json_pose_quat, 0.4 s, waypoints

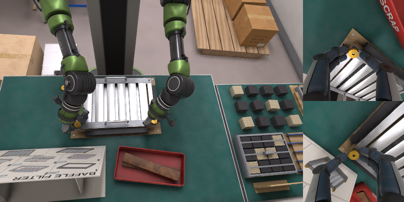R 475 -151 59, -2 0 -100, -78 63 2, 31, tips 0 -24 145, 12 24 146, -12 23 147. L 472 159 58, -2 0 -100, 54 -84 -2, 29, tips 0 23 145, 12 -23 147, -12 -23 146. Base. Camera 787 3 877, -44 16 -88, 9 99 14
{"right": {"position": [0.475, -0.151, 0.059], "rotation": [0.009, 0.432, -0.902, -0.005], "gripper": 0.031, "thumb": [0.000, -0.024, 0.145], "index": [0.012, 0.024, 0.146], "middle": [-0.012, 0.023, 0.147]}, "left": {"position": [0.472, 0.159, 0.058], "rotation": [0.005, -0.959, -0.284, 0.011], "gripper": 0.029, "thumb": [0.000, 0.023, 0.145], "index": [0.012, -0.023, 0.147], "middle": [-0.012, -0.023, 0.146]}, "base": [0.000, 0.000, 0.000]}

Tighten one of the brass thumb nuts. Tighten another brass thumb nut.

{"right": {"position": [0.477, -0.151, 0.056], "rotation": [-0.002, 0.628, -0.778, 0.000], "gripper": 0.019, "thumb": [0.000, -0.018, 0.145], "index": [0.012, 0.018, 0.146], "middle": [-0.012, 0.015, 0.147]}, "left": {"position": [0.474, 0.159, 0.056], "rotation": [-0.001, -0.867, -0.498, 0.000], "gripper": 0.019, "thumb": [0.000, 0.022, 0.146], "index": [0.012, -0.015, 0.147], "middle": [-0.012, -0.016, 0.146]}}
